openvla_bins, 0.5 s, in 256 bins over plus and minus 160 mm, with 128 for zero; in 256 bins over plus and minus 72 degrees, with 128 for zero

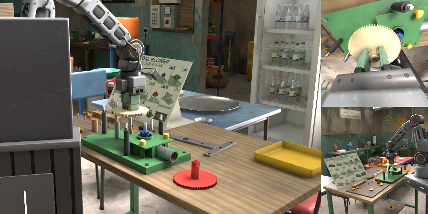R -100 -5 1326, -1 97 24, 68 18 -71, 24. Base. Camera 474, 1 -97 -24

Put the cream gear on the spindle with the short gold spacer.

128 151 134 128 128 128 1 128 128 128
